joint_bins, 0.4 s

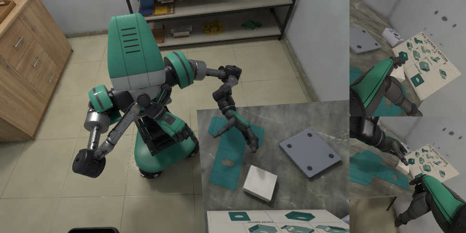R joints 111 29 -59 128 62 -96 65, 442 35 120, 23 11 -97, 87 43 25, 72, tips 15 -12 123, 15 106 124, 6 44 75, -10 40 66, -21 39 60. L joints 50 62 -14 134 38 -58 127, 585 175 146, 60 -77 -20, -78 -62 7, 96, tips 15 29 113, 21 -119 116, 4 -120 117, -13 -120 114, -28 -113 96. Torso joints 116. Base. Camera 791 -95 834, -53 17 -83, 47 87 -12

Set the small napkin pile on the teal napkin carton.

128 128 128 128 128 128 128 190 128 128 128 128 128 128 128 128 128 128 128 128 128 128 128 192 111 89 91 158 83 69 255 128 114 135 128 135 131 128 134 130 128 128 128 128 128 128 128 128 128 128
